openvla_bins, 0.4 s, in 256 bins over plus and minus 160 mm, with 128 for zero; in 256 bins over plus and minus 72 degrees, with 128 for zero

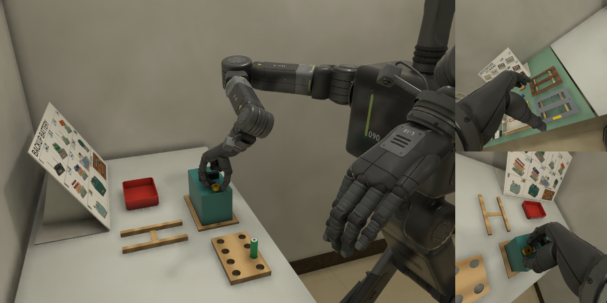R -32 89 1002, 0 91 41, -88 -19 43, 32, tips 15 23 124, 24 70 125, 6 71 125, -10 40 66, -21 39 60. L 184 94 477, 1 91 42, 91 -18 38, 96, tips 15 12 123, 21 -106 124, 4 -106 125, -13 -107 122, -28 -104 102. Base. Camera 627, 0 -91 -42

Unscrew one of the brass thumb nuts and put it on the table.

128 128 128 128 179 152 87 128 128 128 128 128 128 128 128 128 128 128 128 128 128 128 128 129 127 128 128 128 255 128 128 128 128 128 128 128 128 128 128 128 128 128 128 128 128 128 128
